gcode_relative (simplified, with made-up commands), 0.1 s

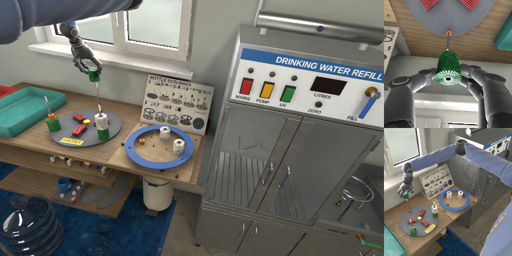R 1007 -98 294, 46 -9 -88, 18 98 -1, 47, tips 0 -35 176, 15 34 178, -15 34 178. Base. Camera -155 -596 760, 82 -8 -57, -1 -99 11

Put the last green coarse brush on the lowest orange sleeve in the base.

G91 G1 X0.1 Y-1.2 Z-2.3 A0.4 B0.3 C0.0 S31.8
